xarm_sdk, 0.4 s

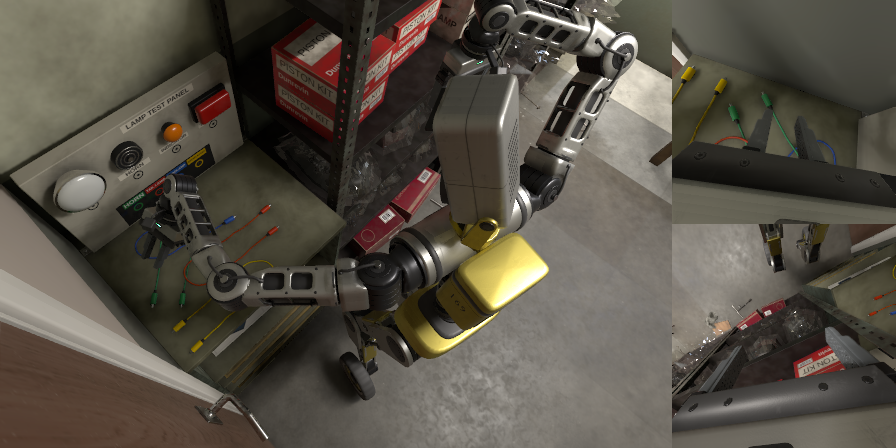R 301 -145 419, 2 3 -100, 0 100 2, 110. L 439 604 99, -27 66 -70, 93 37 -1, 32. Base. Camera -114 488 1094, 36 -30 -89, -54 -84 7
right.set_servo_cartesian([300.6, -144.5, 418.8, 178.6, 1.3, -179.9])
right.set_gripper_position(850)
left.set_servo_cartesian([439.0, 603.6, 99.4, -179.3, -45.4, 111.1])
left.set_gripper_position(249)
base.move(0.0, 0.0, 0.0)

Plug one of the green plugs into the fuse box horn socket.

right.set_servo_cartesian([300.8, -144.5, 418.7, 178.6, 1.2, -180.0])
left.set_servo_cartesian([399.9, 637.5, 75.5, -179.6, -49.6, 138.2])
